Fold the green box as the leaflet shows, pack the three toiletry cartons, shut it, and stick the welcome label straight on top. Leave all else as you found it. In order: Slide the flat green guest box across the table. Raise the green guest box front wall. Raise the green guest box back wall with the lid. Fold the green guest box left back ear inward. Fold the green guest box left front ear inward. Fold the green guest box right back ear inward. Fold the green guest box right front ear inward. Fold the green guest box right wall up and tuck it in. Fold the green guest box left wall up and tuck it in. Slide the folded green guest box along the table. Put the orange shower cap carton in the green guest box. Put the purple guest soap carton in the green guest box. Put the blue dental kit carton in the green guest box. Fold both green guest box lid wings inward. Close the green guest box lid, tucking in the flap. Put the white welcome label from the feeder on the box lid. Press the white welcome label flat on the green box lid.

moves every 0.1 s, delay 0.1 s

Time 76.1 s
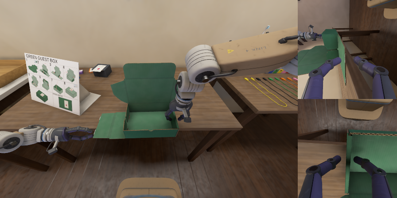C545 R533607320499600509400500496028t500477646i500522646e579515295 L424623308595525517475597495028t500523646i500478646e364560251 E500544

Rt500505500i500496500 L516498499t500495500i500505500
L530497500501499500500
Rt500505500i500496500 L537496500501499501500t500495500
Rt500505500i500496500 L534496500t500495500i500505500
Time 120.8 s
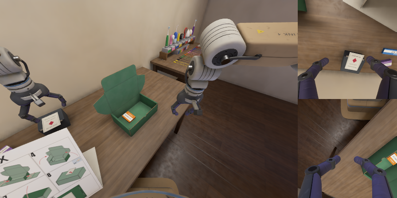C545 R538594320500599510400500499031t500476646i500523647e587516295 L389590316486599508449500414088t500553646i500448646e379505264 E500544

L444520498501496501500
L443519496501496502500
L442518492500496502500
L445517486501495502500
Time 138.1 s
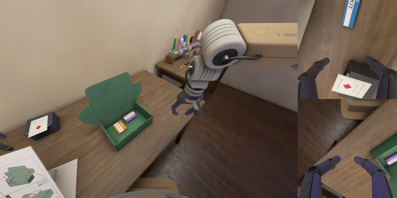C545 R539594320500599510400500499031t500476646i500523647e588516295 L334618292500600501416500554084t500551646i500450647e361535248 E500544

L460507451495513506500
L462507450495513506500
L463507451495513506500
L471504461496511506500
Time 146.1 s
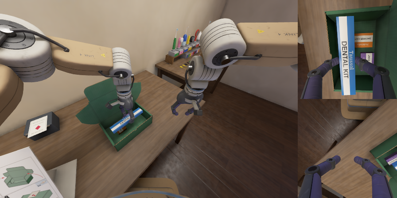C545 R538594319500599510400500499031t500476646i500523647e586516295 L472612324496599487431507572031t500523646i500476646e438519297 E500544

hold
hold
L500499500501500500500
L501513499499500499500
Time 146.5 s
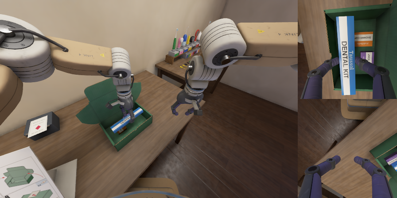C545 R538594319500599510400500499031t500476646i500523647e587516295 L472612325497599488432507573031t500523646i500476646e437519297 E500544

L502537498495500499500
L502547498494500499500
L502540498496501499500
L501529498499501498500
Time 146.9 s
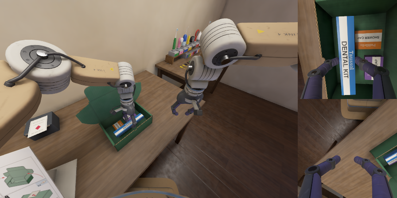C545 R538594319500599510400500499031t500476646i500523647e587516295 L473626324498598481432513572031t500523646i500476646e441529299 E500544

L500525497500500498500
L500519498
L500508498500500500500
hold
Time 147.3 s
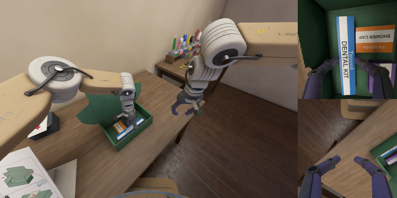C545 R538594319500599510400500499031t500476646i500523647e587516295 L474636324500598480432515572031t500524646i500476646e442538300 E500544

hold
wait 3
L498499499t500491497
L497499499
L498499498
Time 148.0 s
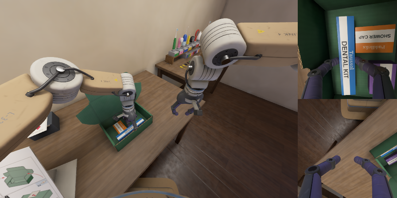C545 R538594319500599510400500499031t500476646i500523647e587516295 L474636324500598480432515572031t500524646i500476646e442538300 E500544

hold
hold
Lt500493498i500510498
Lt500497499i500504499
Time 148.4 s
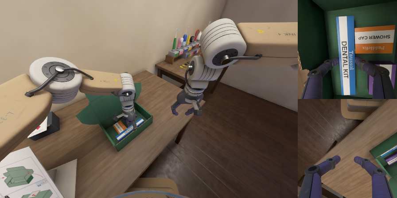C545 R538594319500599510400500499031t500476646i500523647e587516295 L473636324500598480432514572031t500523646i500476646e442538300 E500544

Lt500501500i500499500
Lt500503500i500498500
Lt500505500i500496500
hold
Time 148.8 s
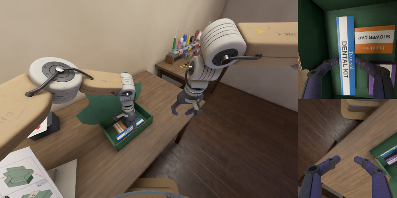C545 R538594319500599510400500499031t500476646i500523647e587516295 L473636324500598480432514572035t500526646i500474646e442538300 E500544

hold
Lt500502500i500498500
R500499499500499500500
R500497499501489500500e501491496 L499491499
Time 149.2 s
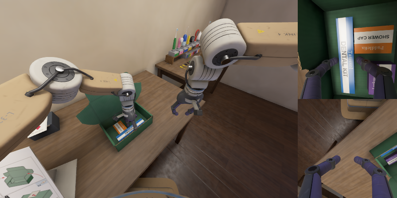C545 R538594319500599510400500499031t500476646i500523647e587516295 L473636324500598480432514572041t500529646i500471646e442538300 E500544

R501494499501477500500e504479490 L499481499501500501500
R502492499502470500500e505475487 L498465498503500501500t500501500
R502492499502468500500e506482489 L496451497505501501500
R501492499501468501500e508492493 L493444496507502499500
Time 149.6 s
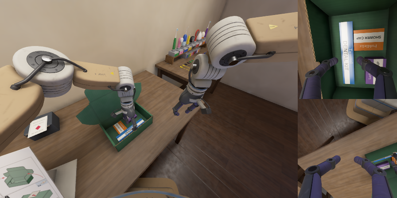C545 R539592320496599512406500466031t500476646i500523647e588509291 L473626324499599483432511573043t500530646i500470647e440532300 E500544

R501492500501467501500e510497495 L490443493509504498500
R502492500501467501500e510498495 L484443489511507495500
R502493499501468501500e508498496 L479447485511509493500
R501493500501467501500e507498496 L475447483510511490500
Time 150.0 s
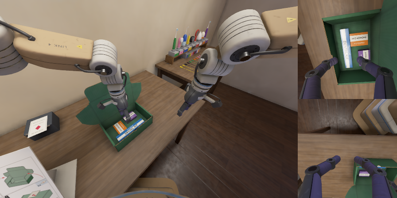C545 R539590320490599510432500427031t500476646i500523647e592506288 L468603321503600498439503579043t500530646i500470647e426514295 E500544

R501493500501468501500 L474452483509512490500
R501493500501468502500 L482468487506508493500
R502493500501468502500 L492486494502504497500
R502495501501478501500
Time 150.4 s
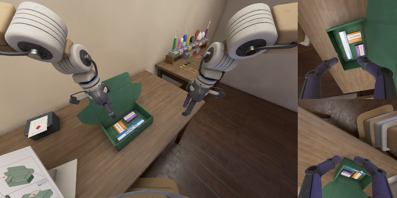C545 R540587321484599505473500404031t500476646i500523647e596505287 L460586317515598510450499586043t500530646i500470647e404504284 E500544

R502497500500491500500 L501499500
hold
hold
L500499498
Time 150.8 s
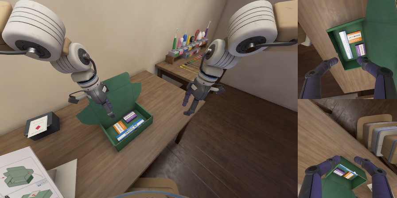C545 R540586321483599502486500401031t500476646i500523647e596505286 L460586316515598509450500587043t500530646i500470647e403504284 E500544

B501498504
B502493514
B504488526
B506483538
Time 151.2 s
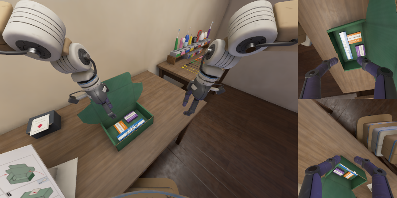C545 R540586321483599502486500401031t500476646i500523647e596505285 L460586317515598509450500587043t500530646i500470647e403504285 E500544

B508477549
B509472559
R501499499 B510469566
B511467572
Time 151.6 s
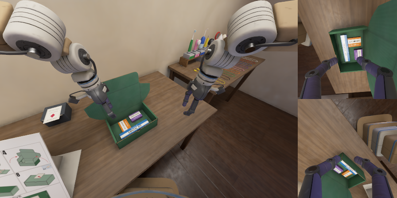C545 R540586321483599502486500401031t500476646i500523647e595505284 L460586317515598508450500587043t500530646i500470647e403504286 E500544

B513465577
B514464581
B513464580
B513463580
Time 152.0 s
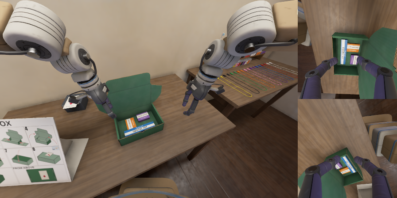C545 R540586321483599502486500401031t500476646i500523647e595505283 L460586317515598509450500587043t500530646i500470647e403504287 E500544

B513465575
B512468570
B510470566
B509474557
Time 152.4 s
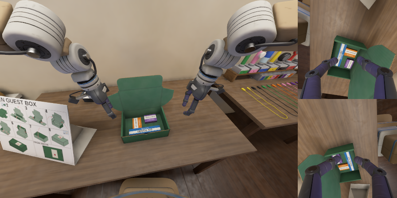C545 R540586321483599502486500401031t500476646i500523647e595505283 L460586316515598509450500587043t500530646i500470647e403504286 E500544

B507479545
B505484535
B503490523
B502495511
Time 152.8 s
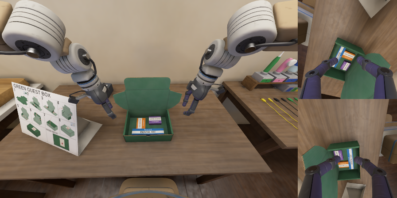C545 R540586321483599502486500401031t500476646i500523647e595505285 L460586316515598509450500587043t500530646i500470647e402504284 E500544

hold
hold
hold
R519507507 L476508495t500496500i500505500
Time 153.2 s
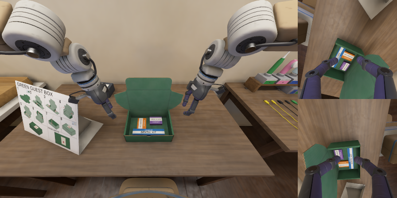C545 R540586321483599502486500401031t500476646i500523647e595505286 L460586316515598509450500587043t500530646i500470647e403504284 E500544

R536513517 L456515495500502500500
R535509526 L463508512500507500500i500505500
R521499533 L486493533500513500500t500499500i500502500
R499486535 L510481547500516500500t500496499i500507498
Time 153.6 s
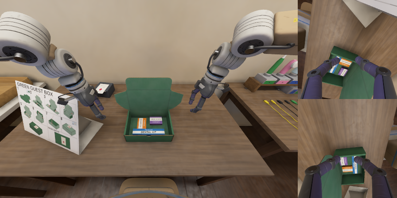C545 R552590329483598502486500401031t500476646i500523647e600508287 L447590320516598507456500590035t500526646i500475646e394508281 E500544

R480476534 L524475551501517501500t500499500i500502499e555488520
R469471531501499500500 L529474550501517501500t500496499i500507498e569489519
R469472527 L528475546501516500500t500501501i500500501
R478481517 L520482530502511500500t500497500i500505500
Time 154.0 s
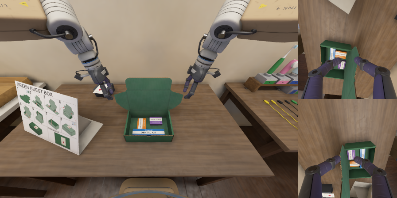C545 R543581343483598501487499401031t500476646i500523647e584506290 L456581340517599502479501598027t500524645i500480645e413504288 E500544

L508491510502504500500t500501501i500496502
R499498498 L501497499i500496501
hold
hold
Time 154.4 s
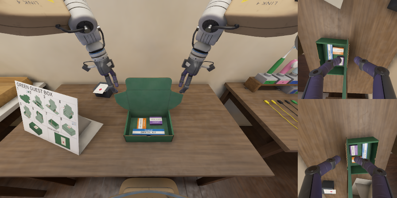C545 R539577346483598502487500401031t500476646i500523647e574505291 L459577346517598502486500599030t500524646i500478647e426504290 E500544

hold
hold
R501500498 L500500498
hold
hold
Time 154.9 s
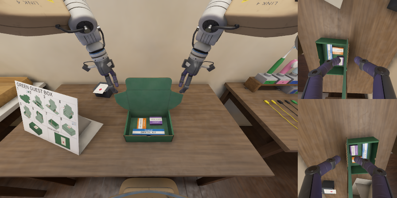C545 R540578346483598502487500401031t500476646i500523647e574505291 L459578346517598503485500599031t500524646i500476647e426504290 E500544

hold
R500516499 L500517499
R500533500 L500533500
R500534500 L500534501
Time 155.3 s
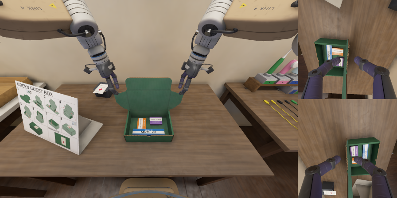C545 R540582347483599502487500401031t500476646i500523647e574506292 L459583346517599502485500599031t500524646i500476647e425505291 E500544

R501523499 L500523500
R500511497 L500511497
hold
hold
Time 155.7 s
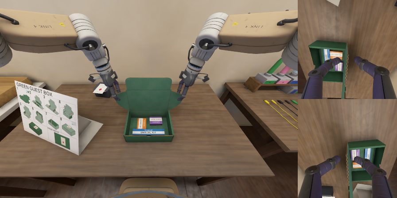C545 R540591347483598502487500401031t500476646i500523647e577512295 L460591346517598502485500599031t500524646i500476647e423511293 E500544

hold
Rt500504500i500495500 L500499499t500495500i500505500
hold
Rt500504500i500495500 Lt500495500i500505500
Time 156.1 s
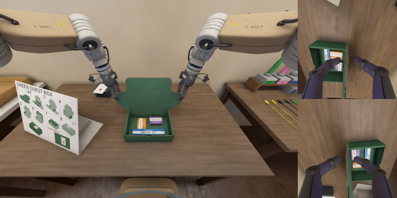C545 R540591347483598502487500401027t500478646i500521647e577512295 L460591346517598503485500599027t500522646i500478647e422511293 E500544

Rt500504500i500495500 Lt500495500i500505500
Rt500504500i500495500 Lt500495500i500505500
Rt500504500i500495500 Lt500495500i500505500
Rt500504500i500495500 Lt500495500i500505500
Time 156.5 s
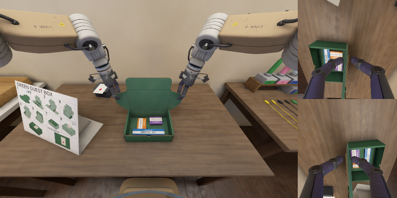C545 R540591347483598502487500401016t500483646i500516647e577512295 L460591346517598503485500599015t500516646i500484647e422511293 E500544

Rt500504500i500495500 Lt500495500i500505500
Rt500504500i500495500 Lt500495500i500505500
Rt500504500i500495500 Lt500495500i500505500
Rt500504501i500495500 Lt500495500i500505500
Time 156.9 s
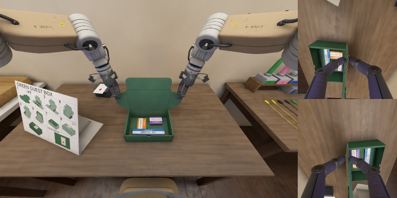C545 R540591347483598502487500401006t500487646i500510647e577512295 L460591346517598503485500599004t500510646i500489647e422511293 E500544

Rt500504501i500495500 Lt500496500i500506500
Rt500505500 Lt500497498i500506497
Rt500503498i500495497 Lt500492496i500514493
Rt500508495i500487493 Lt500486492i500521488
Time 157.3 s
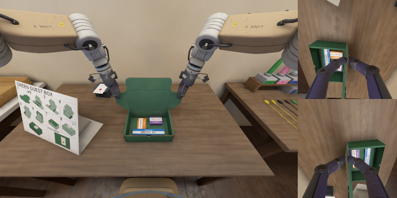C545 R540591347483598502487500401000t500491647i500507648e577512295 L459591346517598503485500599000t500508646i500492647e422511293 E500544

Rt500513493i500479488 Lt500485492i500521488
Rt500515493i500478488 Lt500485492i500522488
Rt500514493
R501498498500502500500 L500498497500498500500
R500499494500511500500 L500498494500490500500i500521489
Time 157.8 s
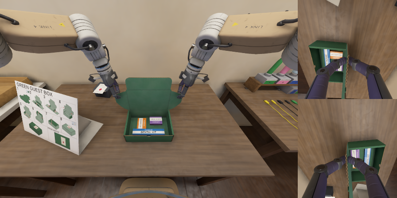C545 R540591347483598502487500401000t500492645i500506646e577512295 L460591346517598503485500599000t500507645i500493646e422511293 E500544

R499499489500520500500 L501499489500481500500
R498499486500524500500 L502499487500476500500
R497498486500525500500 L504498487500475500500
R495498488500525500500e507500498 L505498487500474500500
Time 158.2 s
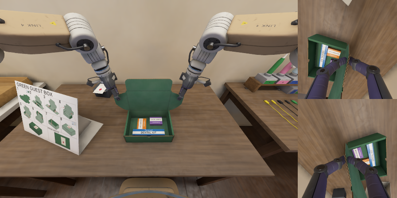C545 R539591343484599507460500408000t500492646i500506646e582513294 L460591343516599507459500591000t500507645i500493646e418511293 E500544

R493499488500525500500 L507499488500474499500
R491499489500525500500 L509499488500475499500
R490498489500525501500 L510499489500475499500
R489498490500525501500i500481490e492497500 L511498490500475500500
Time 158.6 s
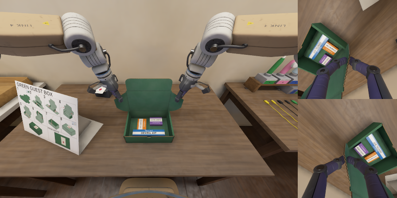C545 R538591339488599512429501429000t500491646i500505646e585513294 L462591339512598513428500570000t500507646i500493646e415512293 E500544

R489499491500525501500e488494500 L511498491500475500500e512498502
R489499492500525500500e485495500 L512499491500475499500e515494500
R488499493500526500500e482495500 L512499493500474499500e517494500
R488499494500526500500e480496501 L512499494499474500500e520496501
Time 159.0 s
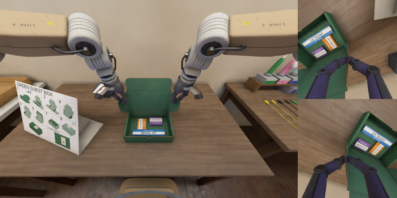C545 R534591336493598516409500459000t500491646i500505646e582511294 L466591336507598517408500540000t500507646i500493646e418511293 E500544

R487499495500525501500e481496501 L512499495500475500500e521495500
R489501493502522502500e486496500 L512500493502478498500e514497500
R491503489505519503500 L510503488504482497500
R495509480510511506500 L505509480509489494500
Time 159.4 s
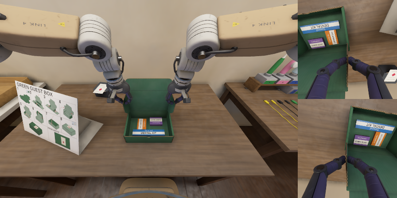C545 R530592334498598519400499492000t500491646i500505646e576508293 L470592334502598520400501506000t500507646i500493646e424509293 E500544

R499515473515503509500 L501515472515497491500
R501520470517499510500 L500520470517501489500
R501524471516497511500 L499524471516502489500
R501528475514496511500 L499527475515503489500
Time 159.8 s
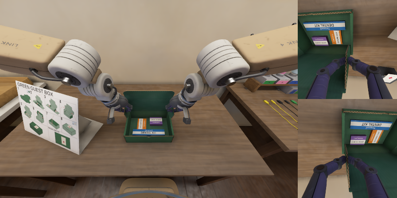C545 R529598324487591540401488496000t500491645i500505646e585511294 L471598324513591540401513502000t500507645i500493646e415512293 E500544

R501528479512496511500 L499528478513504489500
R500517487508498508500 L500517486507503493500
R500507494
hold
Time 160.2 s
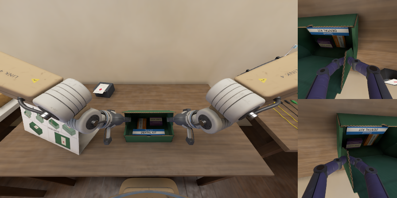C545 R529606318474581552404476490000t500492645i500506646e590520296 L471606317525582552403524509000t500506645i500493646e410521295 E500544

L500500498
Lt500489495i500517492
Lt500496499i500506498
Lt500501500i500499500
Lt500503500i500497500
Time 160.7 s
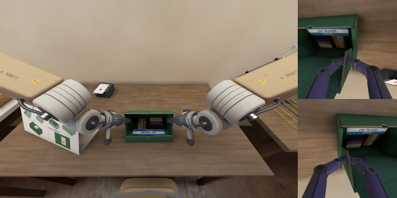C545 R529607318474581552403476490000t500492645i500506646e590521296 L471607317525582552403524509000t500507645i500492647e410522295 E500544

L500499499500500499500t500505499i500495499
Lt500518500i500483499
Ri500479488 Lt500525500i500479500
Lt500518500i500483500
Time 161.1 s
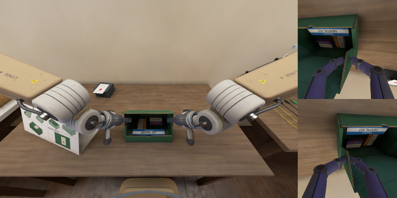C545 R529607318474581552403476490000t500492645i500506646e590521296 L471607317526582552403524509020t500519645i500483646e409522295 E500544

Lt500507500
Li500497500
L500497497499500499500
L496488489495503491500
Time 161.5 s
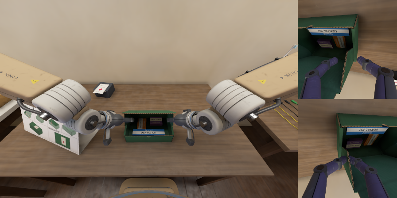C545 R529607318474581552403476490000t500492645i500506646e590521296 L471607317526582552403525509045t500531646i500470646e409522295 E500544

L491479481490505482500
L479481483486504476500
L472486492484502476500
L476481500487502479500
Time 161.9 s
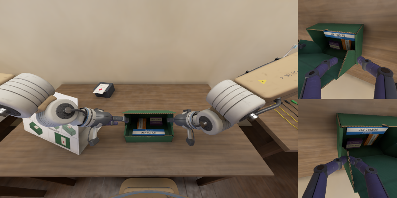C545 R529607318474581552403476490000t500492645i500506646e590521296 L466601311547579538413549507044t500531646i500470647e385528284 E500544

L487472504492503482500
L500461507498504487500
L509453509502505490500
L513449510503505491500
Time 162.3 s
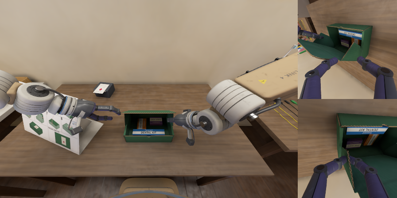C545 R529607318474581552403476490000t500492645i500506646e590521296 L462588313566569529427568506044t500531646i500470647e369534266 E500544

L515451509502504491500
L529468504498504492500
L543486498494504492500e520493527
L548498494492503493500
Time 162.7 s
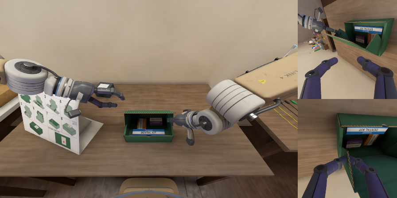C545 R529607318474581552403476490000t500492645i500506646e590521296 L472572316576561524436576510044t500531646i500470647e371530268 E500544

L545501492493501494500
L537503491
L529505491
L518503493
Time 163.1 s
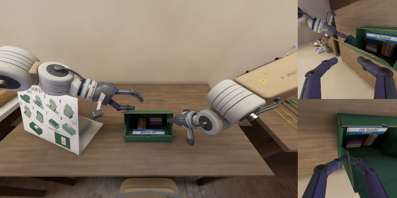C545 R529606318474581552403476490000t500492645i500506646e590521296 L489573313580557518441581505044t500531646i500470647e380529279 E500544

hold
hold
hold
L500499499500501500500
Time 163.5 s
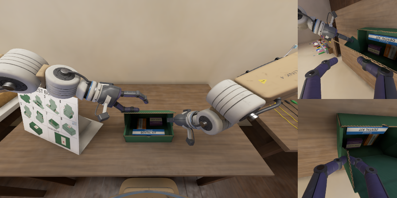C545 R529606318474581552403476490000t500492645i500506646e590521296 L492573312580557518441581505044t500531646i500470647e383529282 E500544

Rt500510496i500483491
Rt500503499i500494498
Rt500499500i500501500
Rt500497500i500503500
Rt500495500i500505500
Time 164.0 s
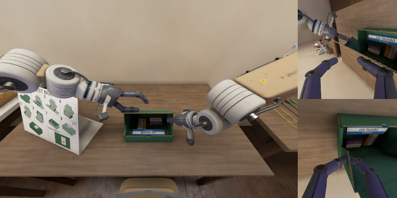C545 R529606318474581552403476490000t500491645i500507647e590521296 L492573312580557517441581505044t500531646i500470647e383529282 E500544

Rt500482500i500519499
Rt500471500i500529499
Rt500464501i500536500 Lt500500501
Rt500462500i500538500
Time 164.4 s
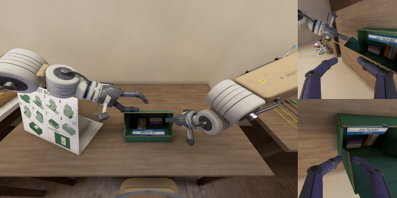C545 R529607318474582552403476490031t500474646i500522647e590521296 L492573312580557517441581505044t500531646i500470647e383529282 E500544

Rt500467501i500537500
Rt500478499
Rt500490499
Rt500497499
